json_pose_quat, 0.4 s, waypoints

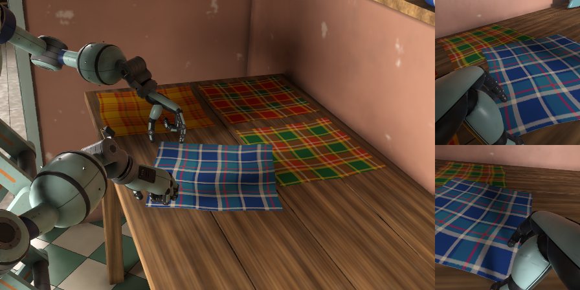R 433 -213 20, 16 43 -89, 94 -33 0, 42, tips 15 7 124, 15 86 126, 6 44 74, -10 40 66. L 530 54 23, -15 -43 -89, -95 32 0, 42, tips 15 -7 124, 15 -86 126, 6 -44 74, -10 -40 66. Camera 178 -1260 742, 31 82 -48, 94 -34 4
{"right": {"position": [0.433, -0.213, 0.020], "rotation": [0.134, -0.793, -0.562, -0.193], "gripper": 0.042, "thumb": [0.015, 0.007, 0.124], "index": [0.015, 0.086, 0.126], "middle": [0.006, 0.044, 0.074], "ring": [-0.010, 0.040, 0.066]}, "left": {"position": [0.530, 0.054, 0.023], "rotation": [0.191, 0.567, -0.790, 0.136], "gripper": 0.042, "thumb": [0.015, -0.007, 0.124], "index": [0.015, -0.086, 0.126], "middle": [0.006, -0.044, 0.074], "ring": [-0.010, -0.040, 0.066]}}

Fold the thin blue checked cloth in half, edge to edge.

{"right": {"position": [0.433, -0.213, 0.011], "rotation": [0.134, -0.793, -0.562, -0.194], "gripper": 0.043, "index": [0.015, 0.086, 0.125], "ring": [-0.010, 0.040, 0.067]}, "left": {"position": [0.531, 0.054, 0.013], "rotation": [0.190, 0.571, -0.787, 0.136], "gripper": 0.043, "index": [0.015, -0.086, 0.125], "ring": [-0.010, -0.040, 0.067]}}
